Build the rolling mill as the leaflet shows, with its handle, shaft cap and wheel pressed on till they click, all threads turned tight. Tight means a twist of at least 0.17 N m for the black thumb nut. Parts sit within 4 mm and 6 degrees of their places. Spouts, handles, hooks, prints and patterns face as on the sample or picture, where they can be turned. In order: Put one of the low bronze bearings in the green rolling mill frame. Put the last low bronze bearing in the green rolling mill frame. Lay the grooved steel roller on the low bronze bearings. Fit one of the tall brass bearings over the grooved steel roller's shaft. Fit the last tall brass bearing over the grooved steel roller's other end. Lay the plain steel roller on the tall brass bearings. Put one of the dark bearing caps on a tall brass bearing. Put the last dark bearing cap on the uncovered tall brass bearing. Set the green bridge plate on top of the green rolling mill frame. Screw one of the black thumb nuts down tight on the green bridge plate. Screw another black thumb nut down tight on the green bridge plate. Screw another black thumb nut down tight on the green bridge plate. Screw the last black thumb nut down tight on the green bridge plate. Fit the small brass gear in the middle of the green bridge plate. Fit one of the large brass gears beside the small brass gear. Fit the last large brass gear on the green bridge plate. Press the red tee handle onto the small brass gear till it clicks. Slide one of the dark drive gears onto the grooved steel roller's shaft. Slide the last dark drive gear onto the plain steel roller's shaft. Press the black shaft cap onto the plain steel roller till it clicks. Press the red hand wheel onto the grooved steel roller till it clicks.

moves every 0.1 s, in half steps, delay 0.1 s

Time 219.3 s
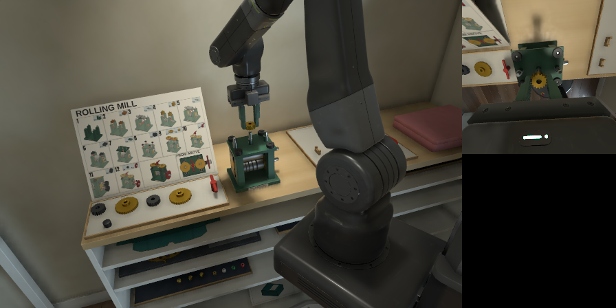C533 R503608450500600500597500524029e529484389

hold
R499500499
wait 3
R500504497
R500512497
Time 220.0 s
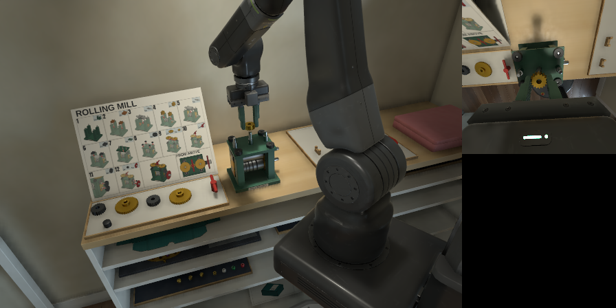C533 R503608450500600500597500524029e528484389

R501522499
R501530499
R501532499
R499530499
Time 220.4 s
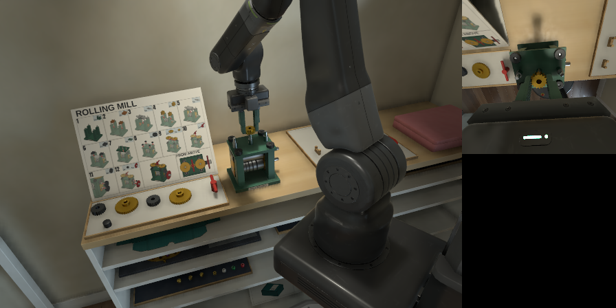C533 R503612450500600500597500524029e526485392

R499522499
R500512497
hold
hold
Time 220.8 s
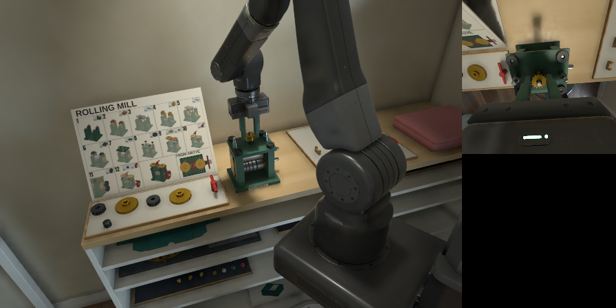C533 R503617450500600500597500524029e524487395

R500500497500500500511
hold
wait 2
R500498500
R500484500
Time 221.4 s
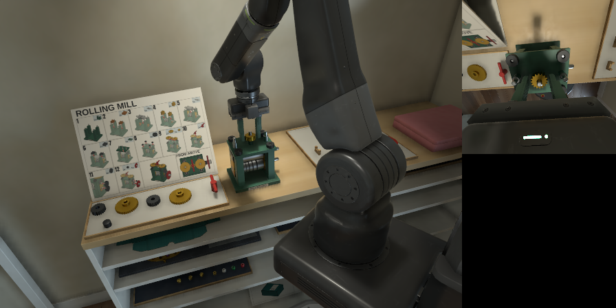C533 R502618450500600500597500524040e524487395

R497466497
R483450491
R464446485
R431466474
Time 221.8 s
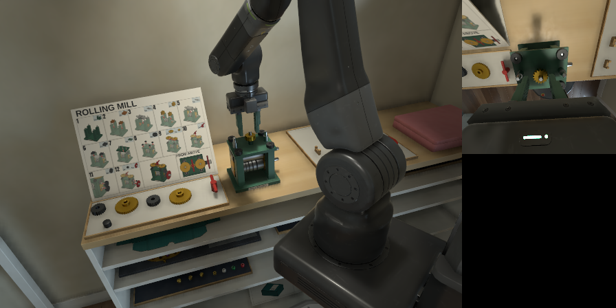C533 R501611449500600500597500524040e526485391

R406494465500500500495
R395522462
R398540462
R403560465499500501500
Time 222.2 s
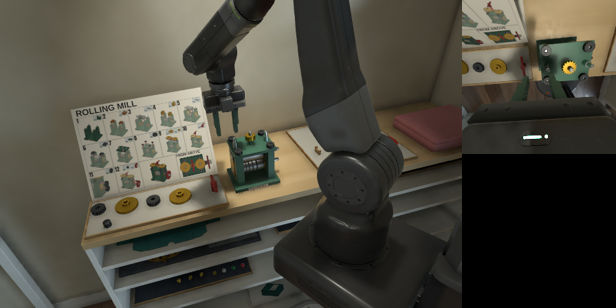C533 R483609443500600501597499524040e520486388

R409574465
R413582467
R415582468
R416580470
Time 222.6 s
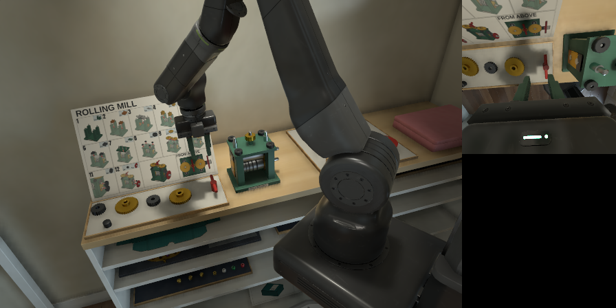C533 R463624435501600500597499524035e502494391

R423572471
R444554479
R465536486
R485516493
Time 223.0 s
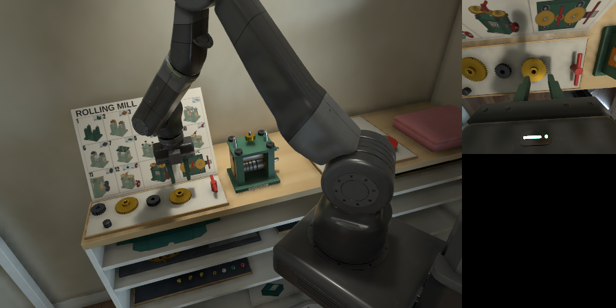C533 R447639430501600500597499524035e486505392

hold
hold
hold
hold
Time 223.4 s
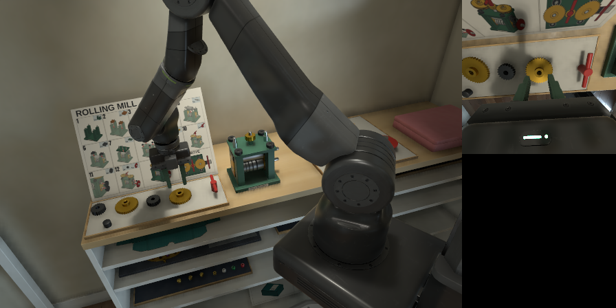C533 R444641429500600500597500524035e484507392

hold
hold
R503498500
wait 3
R503510500
R503524500
R501538499
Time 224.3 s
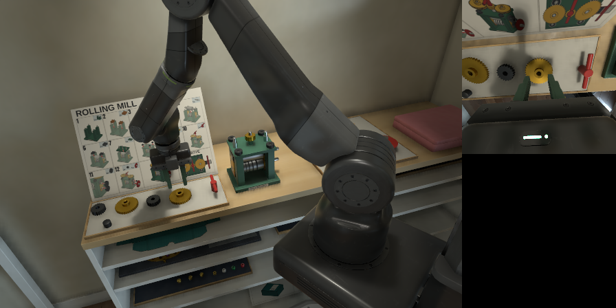C533 R445642429500600500597500524035e483507393

R501542499
R501532499
R503518500
hold
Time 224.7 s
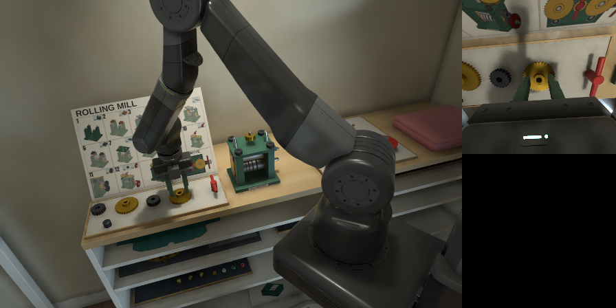C533 R445650429500600500597500524035e479512395

R501502499
R501500499500500500465
hold
hold
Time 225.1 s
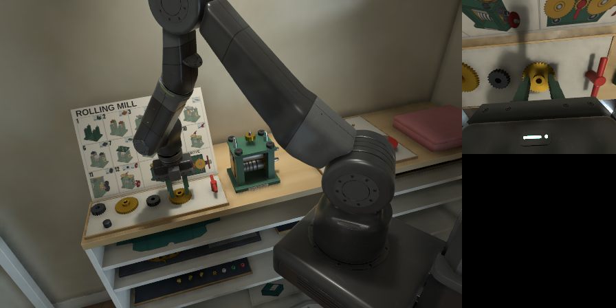C533 R445651429500600500597500524035e478513395

hold
hold
hold
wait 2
R503488500
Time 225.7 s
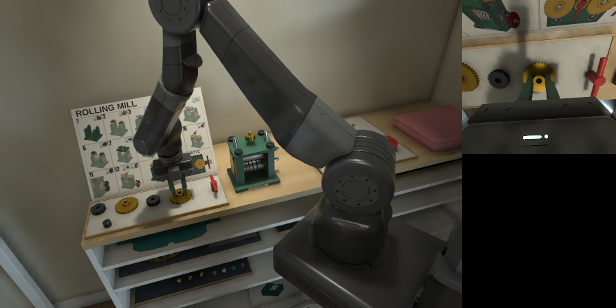C533 R445651429500600500597500524023e478513395

R507472502
R522446506
R539424512
R557410520
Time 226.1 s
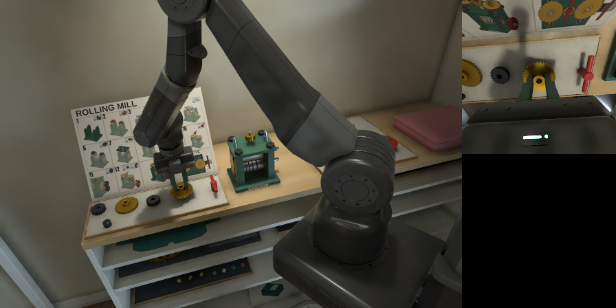C533 R448643430500600500597500524023e482509394

R572406523
R580404526
R581404528
R581406528
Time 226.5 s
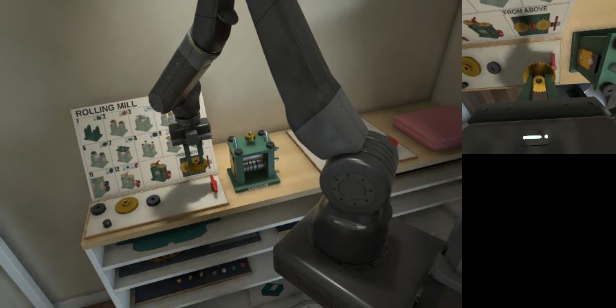C533 R460626434500600500597500524023e500495391

R584410528
R590426531
R600448535
R609474537
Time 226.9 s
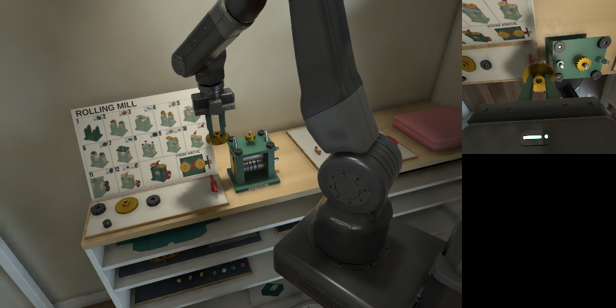C533 R481607441500600500597501524023e519486386

R615492540
R615506540
R607510537
R581508528
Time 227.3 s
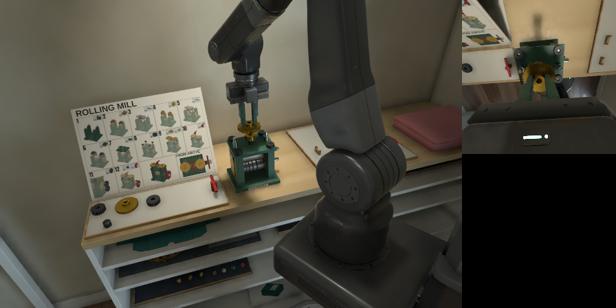C533 R505606450499600499597501524023e530483387

R555504517
R527502508
hold
hold
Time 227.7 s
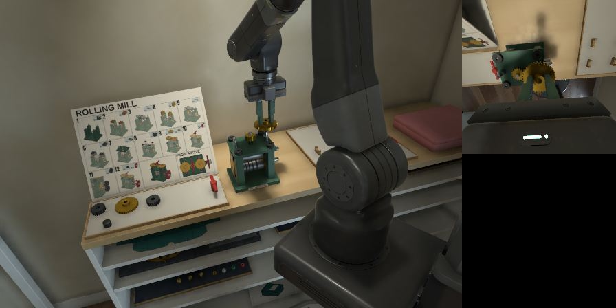C533 R515607453500600500597500524023e533483389

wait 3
R500498497
hold
R499498499
R499498499
hold
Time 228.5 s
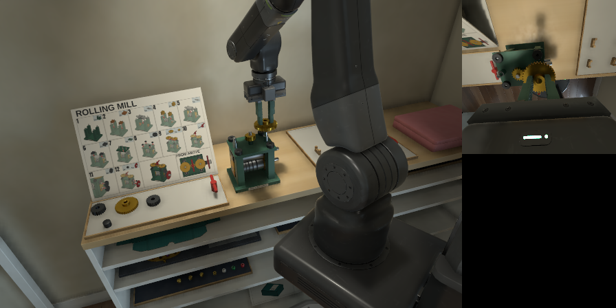C533 R515607453500600500597500524023e533484390

hold
R501498499
R501502499
R500512497
R500522497503500500500
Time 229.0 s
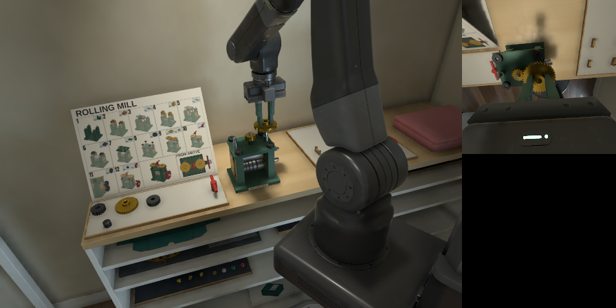C533 R515608453500600500597500524023e533484390

R501528499
R501530499
R500522497
R500512497
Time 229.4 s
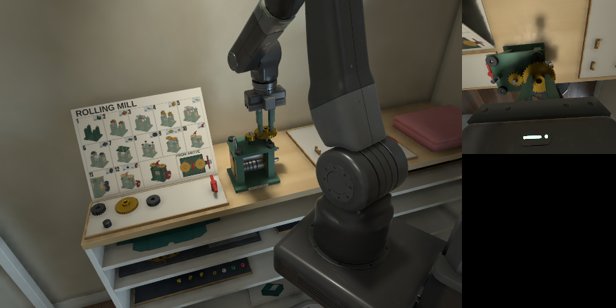C533 R515614453500600501597500524023e530485394

R500504497
hold
hold
R500500497500500500510
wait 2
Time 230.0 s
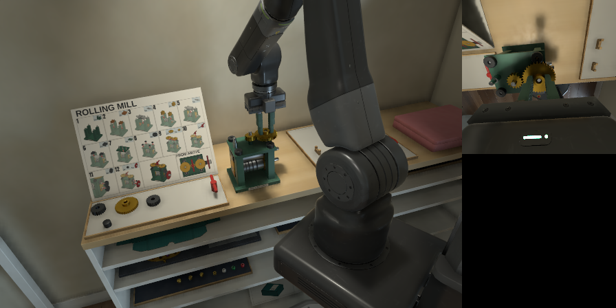C533 R515616453500600501597500524023e530486395

hold
hold
hold
R499492499
R496478498
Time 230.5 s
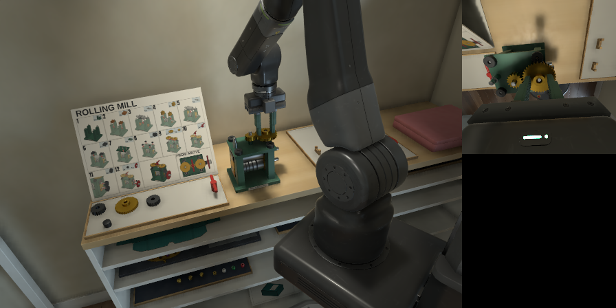C533 R515616453500600501597500524033e530486395

R479464492
R452458485
R423468477
R397486470
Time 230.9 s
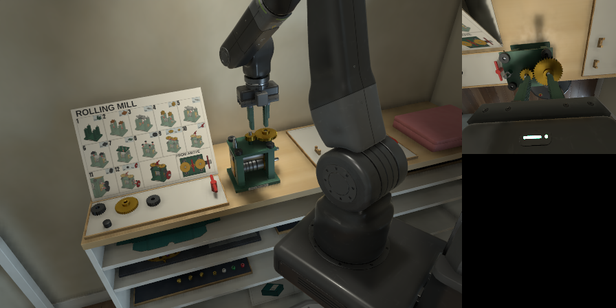C533 R510609451500600501597500524033e530484390

R383504467
R381514467499500501500
R381526467
R383534467
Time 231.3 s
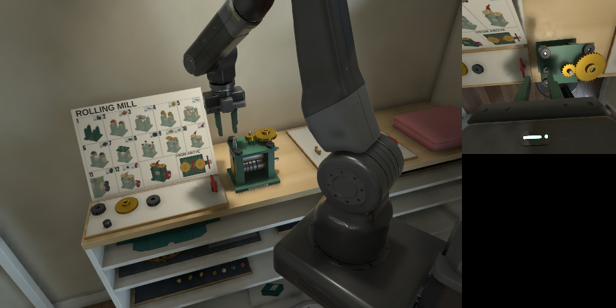C533 R483609444500600501597499524033e521486388

R386542467
R386546467
R386546467499500501500
R388546469
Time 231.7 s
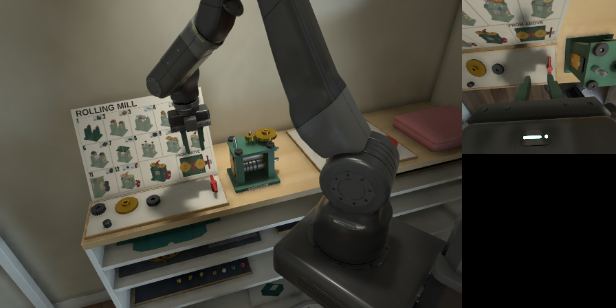C533 R458619437501600501597499524033e505492390

R388548469
R388548469
R388546469
R388546469
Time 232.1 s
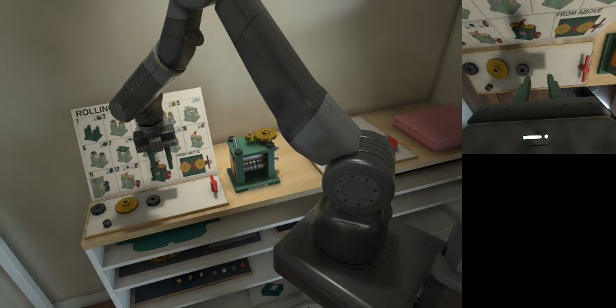C533 R433629430501600500597499524033e487503390

R390546469
R396544472
R414536477
R440524483
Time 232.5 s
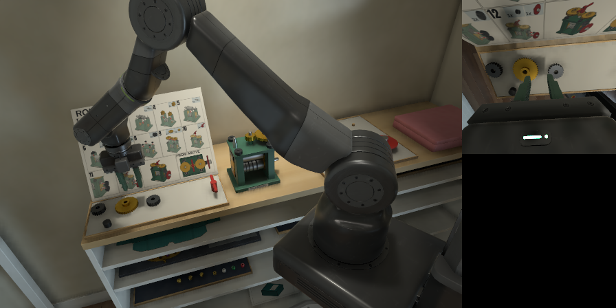C533 R410638424501600500597499524033e471517388

R466512491
R489504497
hold
hold
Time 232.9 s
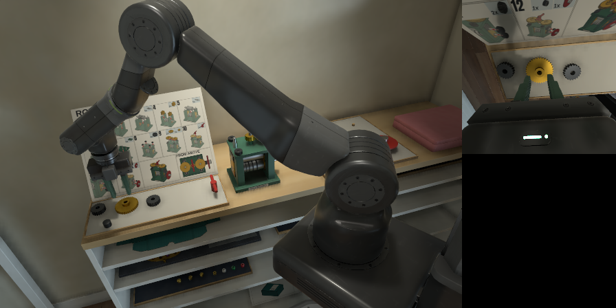C533 R403641422500600500597500524033e465523386

hold
hold
R504496502
hold
hold
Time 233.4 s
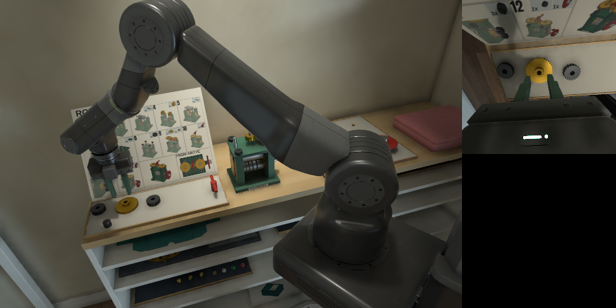C533 R403641422500600500597500524033e466523387

hold
R503510500
R503522500
R503536500
R503542500
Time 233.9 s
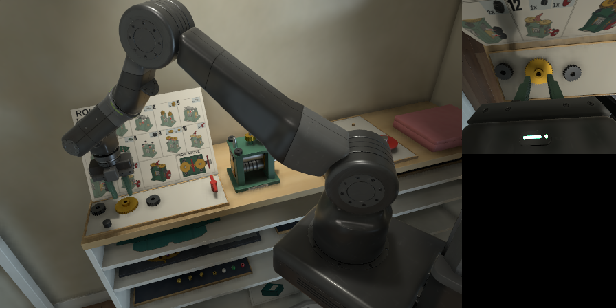C533 R404644422500600500597500524033e465524387

R503534500
R503518500
hold
R503500500
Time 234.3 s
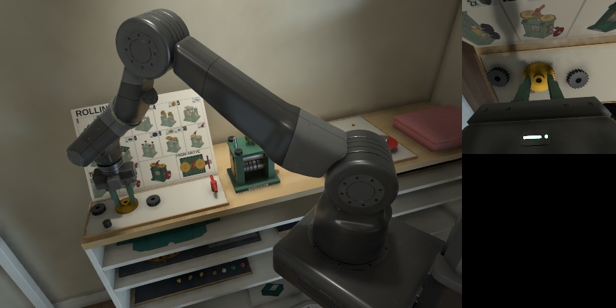C533 R404651422500600500597500524033e462528388

R501498499500500500467
hold
R503500500
hold
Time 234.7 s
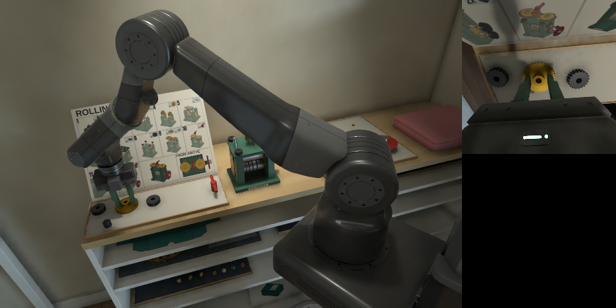C533 R404651422500600500597500524033e462529388

hold
hold
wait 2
R503486500
R507472502
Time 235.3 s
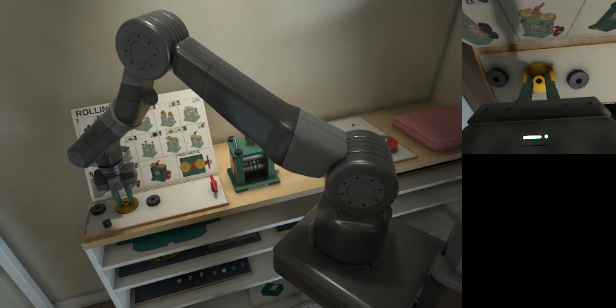C533 R404651422500600500597500524023e462529388

R527450508
R553436516
R583432523
R607434528
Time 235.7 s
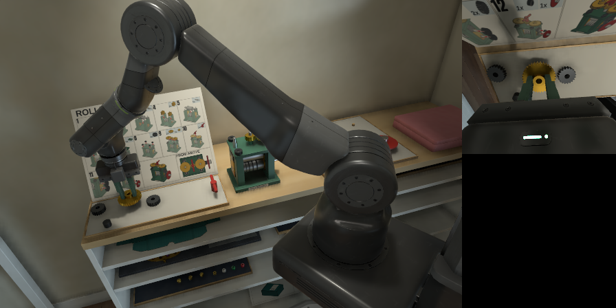C533 R409642424500600500597500524023e468521388

R618436531
R619438533
R619438533
R619438533
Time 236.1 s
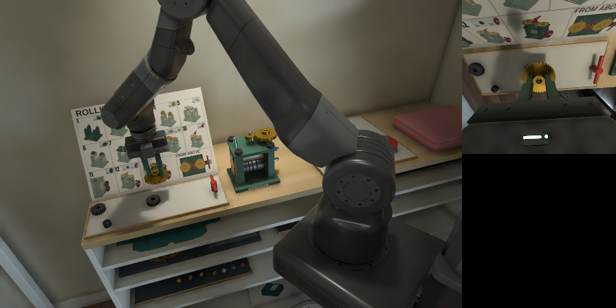C533 R430631430500600500597500524023e485505390

R619438533
R619438533
R621440534
R621444534
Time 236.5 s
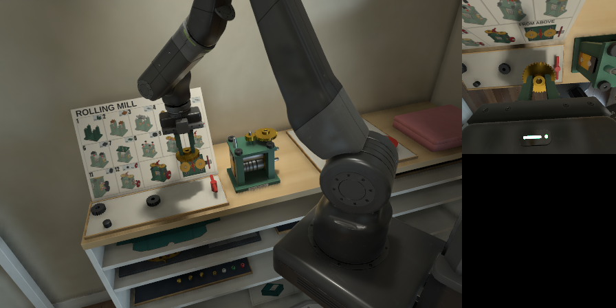C533 R455618437500600500597500524023e504493390

R618456534
R611470530
R587486522
R558494514
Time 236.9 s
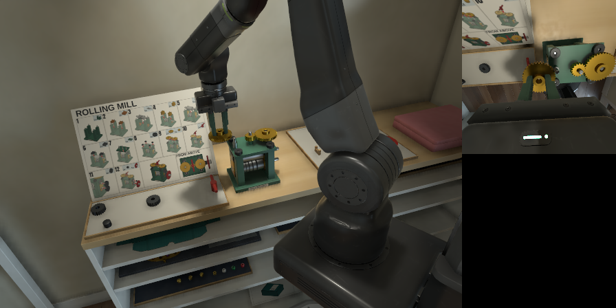C533 R483608445499600500597501524023e521486388

R527496508
R508496503
hold
hold
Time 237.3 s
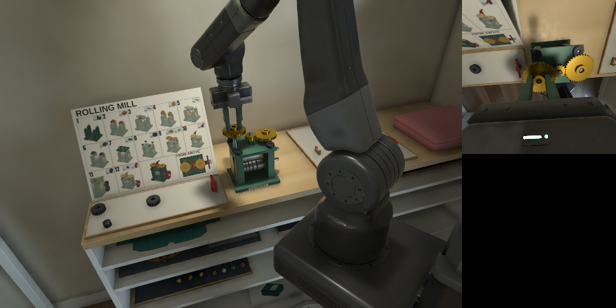C533 R491607447500600500597500524023e524485388

hold
hold
R500498497
hold
R500498497
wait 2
R501504499
R501512499
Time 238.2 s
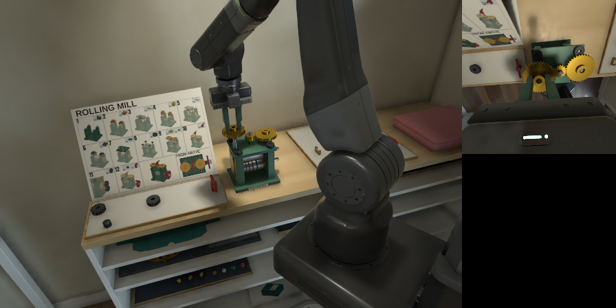C533 R490607447500600500597500524023e524485388

R500520497
R500526497
R501526499
R501522499
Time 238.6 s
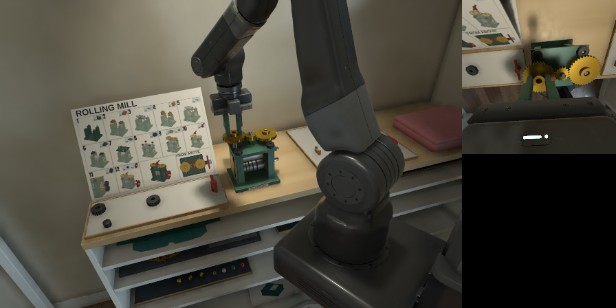C533 R490612447500600500597500524023e522486391

R500518497
R500508497
R500502497
hold
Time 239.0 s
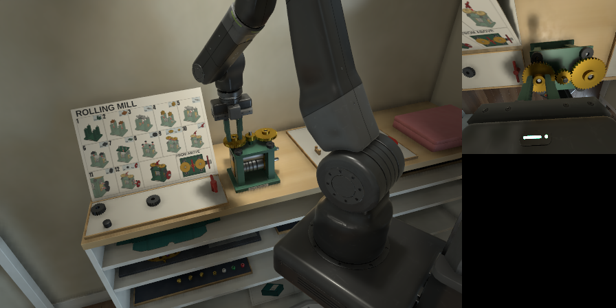C533 R490616447500600500597500524023e519488393

hold
R500500497497500500510
hold
R500500497500500500500
hold
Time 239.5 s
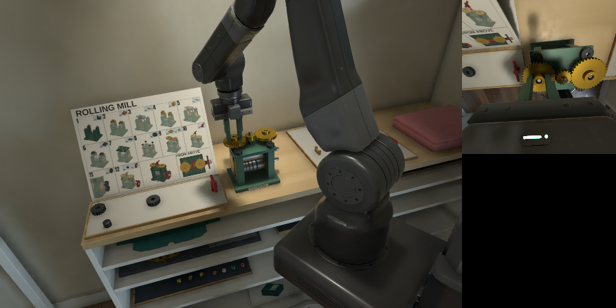C533 R490616447500600499597500524023e519488393

hold
hold
R501492499
R499478496501500501500
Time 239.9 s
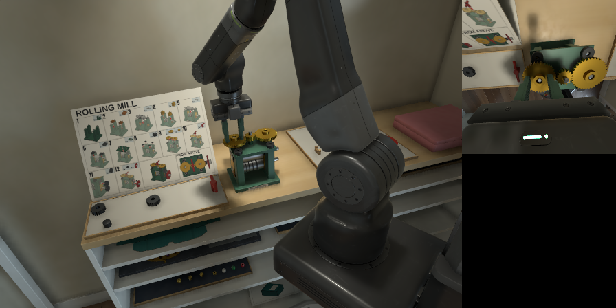C533 R490616447500600499597500524033e519488393

R483464488508500503500
R462454475518500505500
R446466463528500506500
R436494459535502508500
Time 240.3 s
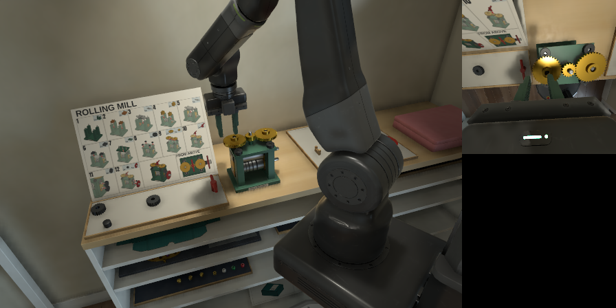C533 R485608443498600509597500524033e522485386

R441532465532502508500
R460566478525500506500
R478582491520500506500
R489572494513500505500
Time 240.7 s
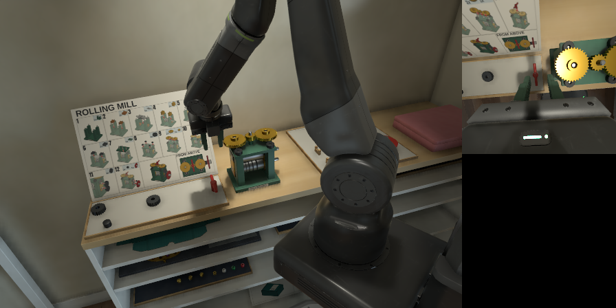C533 R474617437494595530597499523033e516486381

R493558496508498503500
R494550497508500503500
R497548497507500504500
R497546494506500503500
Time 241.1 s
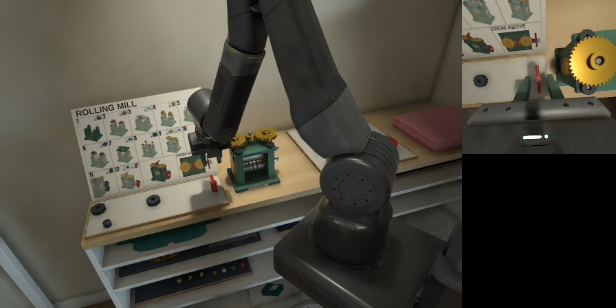C533 R472630436492592537597499523033e505492389

R499544496506500503500
R497534497506500503500
hold
R500502500
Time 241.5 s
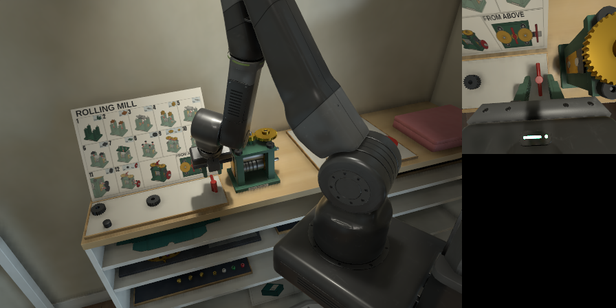C533 R471638435491591541597500524033e501498399

hold
hold
hold
R500506500
R500516500
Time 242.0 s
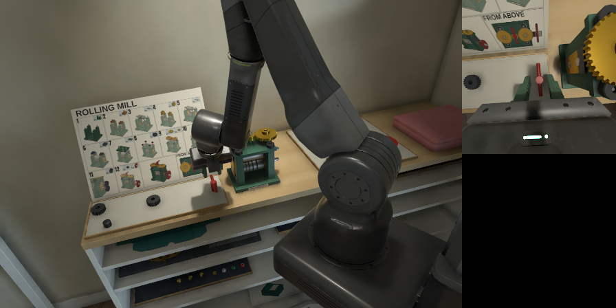C533 R471638435490591541597500524033e500498400

R501530501
R500540500
R501540499
R501534499
